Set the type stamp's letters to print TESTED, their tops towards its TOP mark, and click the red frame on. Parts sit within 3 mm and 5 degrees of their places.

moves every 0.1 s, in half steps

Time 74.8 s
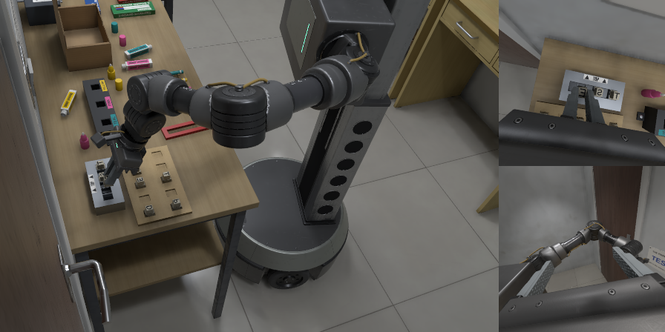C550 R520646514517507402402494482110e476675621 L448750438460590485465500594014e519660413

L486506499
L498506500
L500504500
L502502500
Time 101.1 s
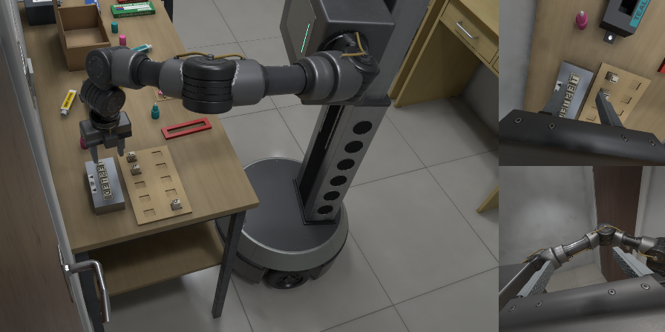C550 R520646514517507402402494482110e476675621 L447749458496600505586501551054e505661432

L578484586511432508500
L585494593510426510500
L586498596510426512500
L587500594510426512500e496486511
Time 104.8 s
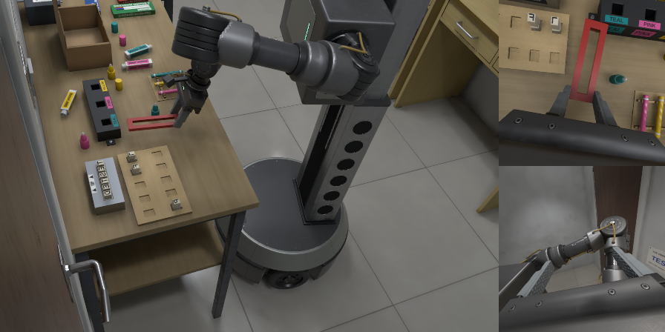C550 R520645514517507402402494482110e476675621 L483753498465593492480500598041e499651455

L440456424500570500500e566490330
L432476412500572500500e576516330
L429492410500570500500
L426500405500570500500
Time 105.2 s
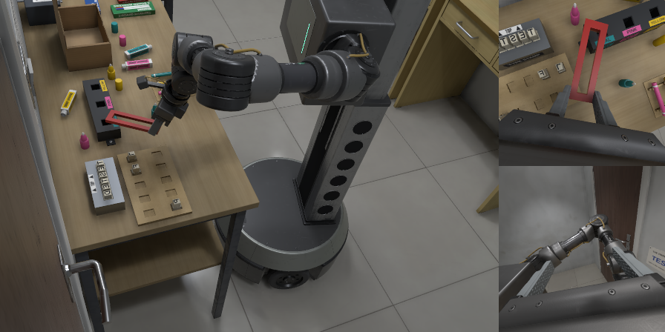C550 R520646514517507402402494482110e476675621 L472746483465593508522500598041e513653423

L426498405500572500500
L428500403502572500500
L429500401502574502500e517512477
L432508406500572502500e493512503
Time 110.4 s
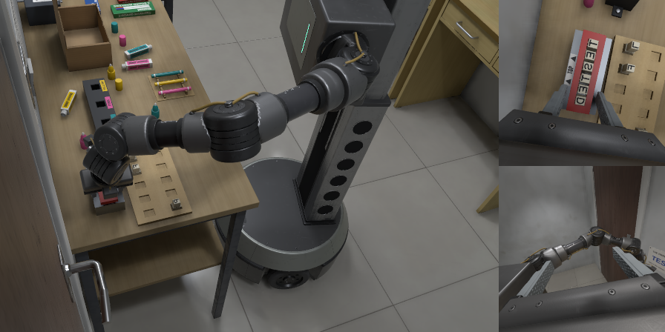C550 R520646514517507402402494482110e476675621 L447759437487593534594500535054e517670413

L486502538
L487504534500498500500
L490504527
L494502519
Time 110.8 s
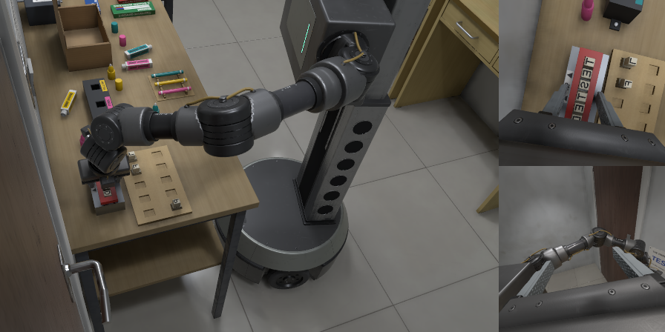C550 R520646514517507402402494482110e476675621 L445760444487593533593500536054e514671417

L496500511
hold
hold
hold
L500500500500500500478
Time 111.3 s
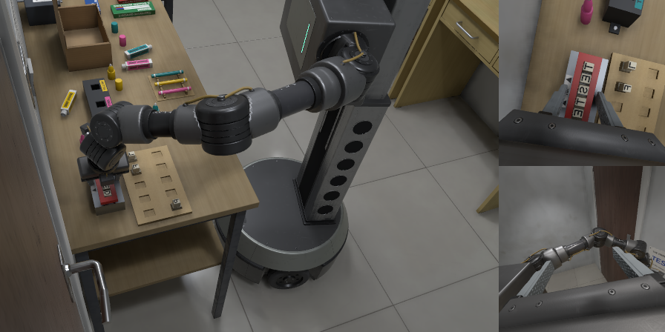C550 R520646514517507402402494482110e476675621 L444760446487593534593500536054e513671417

hold
hold
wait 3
L500502500
L500504500
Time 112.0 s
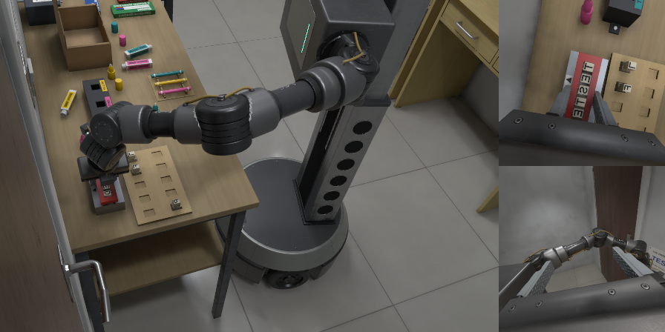C550 R520646514517507402402494482110e476675621 L444760446487593534593500536041e513671417

L500508500
L500510500
hold
hold
L500518500
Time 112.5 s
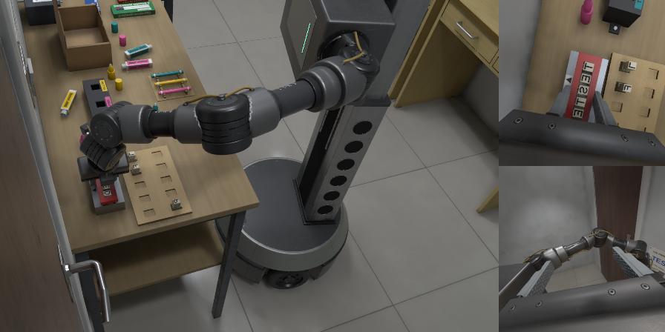C550 R521645514517507402402493482110e476675621 L444760446487593534593500536041e513671418

L500526500
L500534500
L500538500
L500544500
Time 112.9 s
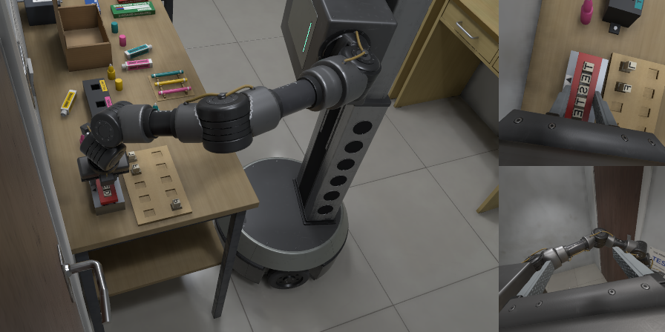C550 R521645514517507402402493482110e476675621 L444760446487593534593500536041e513672418

L500546498
hold
hold
L500538498
L500528500
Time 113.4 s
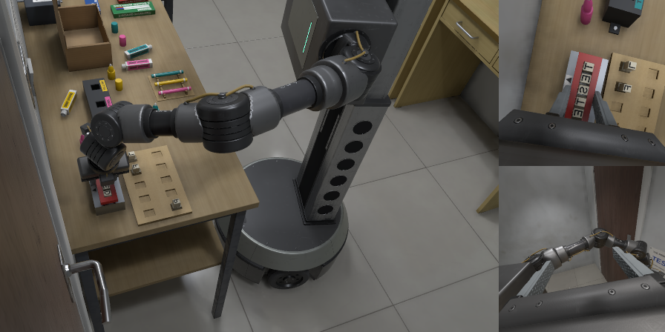C550 R522645514517507402402493482110e476675621 L444760446487593534593500536041e512672418

L500520500
L500512500
L500506500
L500502500
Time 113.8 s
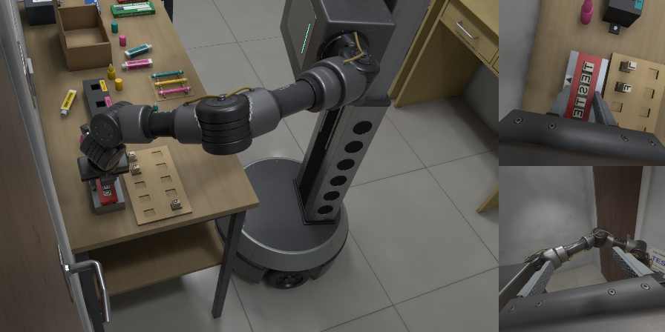C550 R521646514517507402402493482110e476675621 L444760446487593534593500536041e513671417

L500500500
hold
hold
L500510500
L500522500
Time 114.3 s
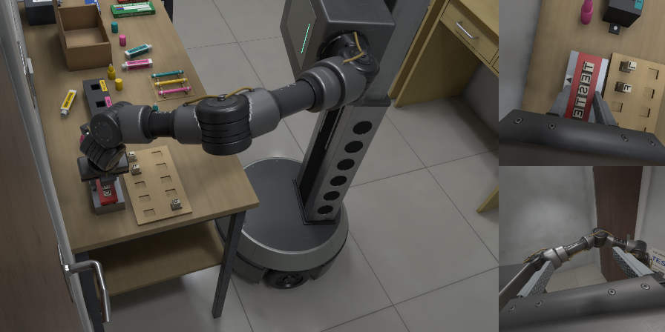C550 R521645514517507402402493482110e476675621 L444760446487593534593500536041e513671417

L500532500
L500540500
L500546500
L500552500
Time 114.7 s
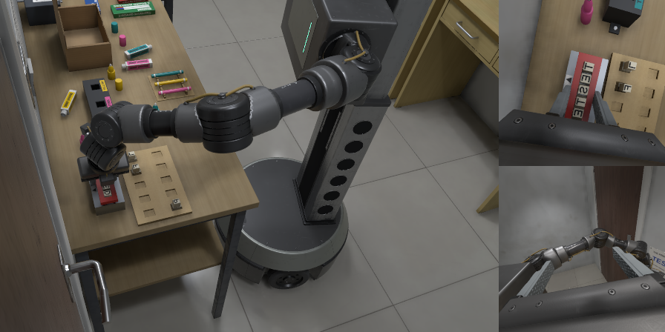C550 R522645514517507402402493482110e476675621 L444760446487593534593500536041e512672418

hold
hold
L500542498
L502532500
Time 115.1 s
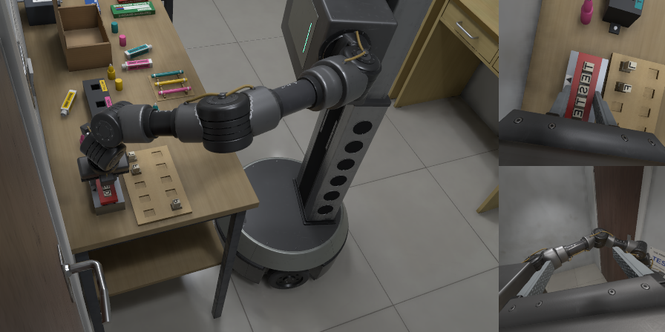C550 R522645514517507402402493482110e476675621 L444760446487593534593500536041e512672418

L500522500
L500514500
L500508500
L500502500
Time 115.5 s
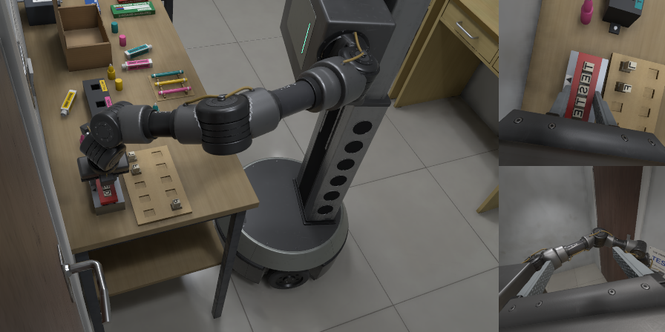C550 R521645514517507402402493482110e476675621 L444760446487593534593500536041e513672417

L500500500
hold
hold
L500512500
L500524500
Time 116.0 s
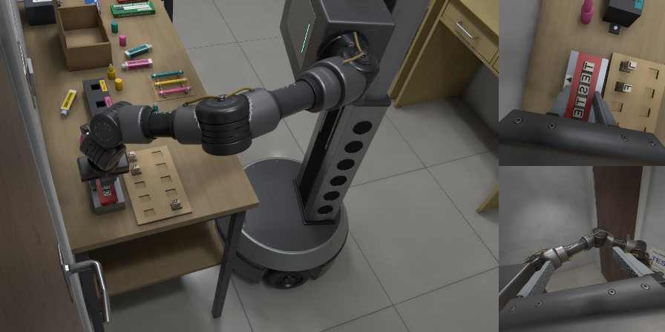C550 R520645514517507402402494482110e476675621 L444760446487593534593500536041e513671417

L500536500
L500544500
L500552500
L502556500
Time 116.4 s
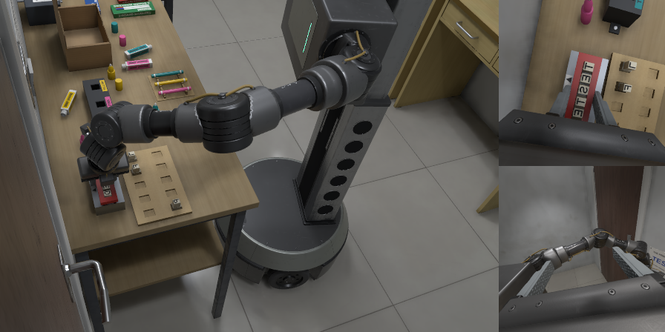C550 R522645514517507402402493482110e476675621 L444760446487593534593500536041e512672418

L502558500
L502556500
L502546500
L502536500
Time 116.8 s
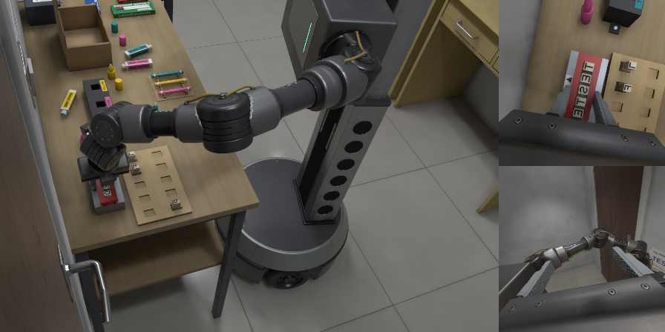C550 R522645515517507402402493482110e476675621 L444760446487593534593500536041e512672418

L502524500
L500514500
L500508500
L500502500
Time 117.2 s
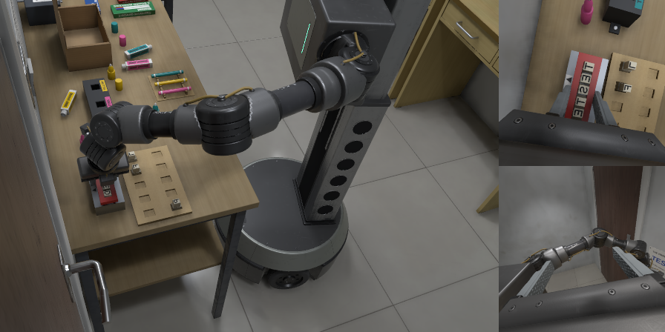C550 R520645514517507402402494482110e476675621 L444760446487593534593500536041e513672417

L500500500
hold
hold
L500498500
L500496500
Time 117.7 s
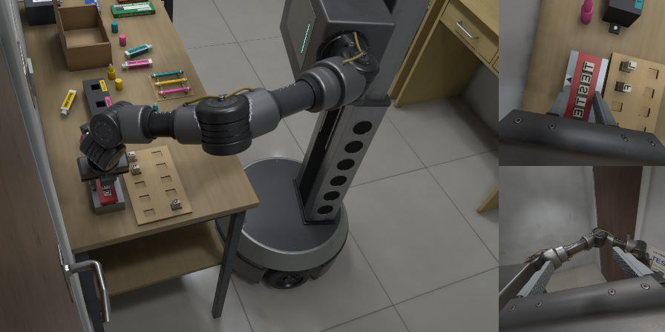C550 R520645514517507402402494482110e476675621 L444760446487593534593500536041e513671417

hold
hold
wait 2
L500502502500500500510
L502502502500500500507
